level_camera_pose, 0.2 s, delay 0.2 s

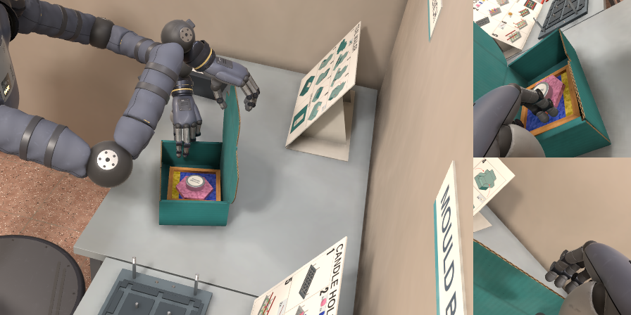R 81 768 1180, 21 98 1, 97 -21 8, 40, tips 15 19 124, 21 74 125, 4 75 126, -13 74 121, -28 77 109. L -48 1012 1311, 3 99 -13, -25 14 96, 62, tips 15 -8 124, 24 -85 126, 7 -85 125, -9 -40 66, -21 -39 60. Base. Camera 1838, 7 62 78, 99 -11 0
R520692545521598501597479508040t500500500i500500500m500500500r500500500l500500500 L488753578503599487475514596062t500500500i500500500m500500500r500500500l500500500 B500500500

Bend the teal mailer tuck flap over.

R520695545521598501597479508040
